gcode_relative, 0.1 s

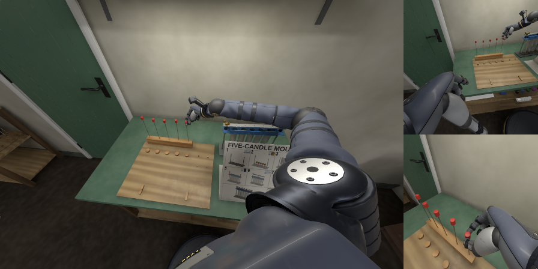R 597 -286 217, 24 52 -82, 91 -40 1, 2, tips 15 33 124, 16 58 125, 6 44 73, -10 40 64, -21 39 58. L 401 341 332, -25 -43 -87, -87 50 0, 72, tips 15 12 123, 16 -105 124, 6 -43 74, -10 -40 66, -22 -39 60. Base. Head -35 47. Camera 116 -46 692, 56 -39 -73, -57 -82 0

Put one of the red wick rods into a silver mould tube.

T1 G91 G1 X0.1 Y-0.1 Z8.7 A0.0 B0.0 C0.0 S0.0
T1 M100 (middle) 0.0 0.2 -1.6
T1 M100 (ring) 0.0 0.0 -1.7
T2 G91 G1 X0.0 Y0.0 Z0.0 A0.0 B0.0 C0.0 S71.5
